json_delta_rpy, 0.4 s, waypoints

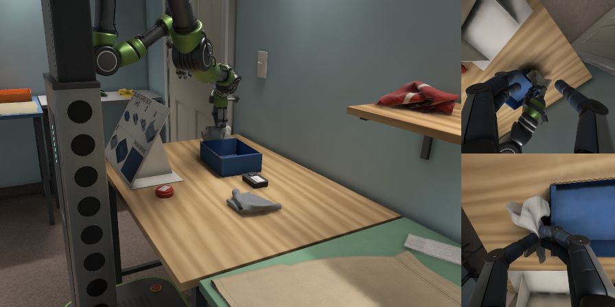R 475 206 130, 1 10 -99, -7 -99 -10, 0, tips 0 -8 142, 12 9 145, -12 8 144. L 376 309 337, 0 0 -100, 76 66 0, 54, tips 0 36 146, 12 -35 147, -12 -35 146. Base. Camera -278 -1198 537, 48 82 -32, 87 -49 3

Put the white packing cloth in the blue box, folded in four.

{"right": {"position": {"x": -7.6, "y": -110.7, "z": -42.9}, "rotation": {"roll": 14.4, "pitch": -0.7, "yaw": -0.1}, "thumb": {"thumb_x": 0.0, "thumb_y": 14.9, "thumb_z": -7.5}, "index": {"index_x": 0.0, "index_y": -12.6, "index_z": -5.5}, "middle": {"middle_x": 0.0, "middle_y": -13.0, "middle_z": -6.0}}, "left": {"position": {"x": -0.1, "y": -0.4, "z": 0.2}, "thumb": {"thumb_x": 0.0, "thumb_y": 0.3, "thumb_z": 0.0}, "middle": {"middle_x": 0.0, "middle_y": -0.2, "middle_z": 0.0}}, "base": {"forward": 0.1, "left": 0.1, "turn_left": 0.0}}
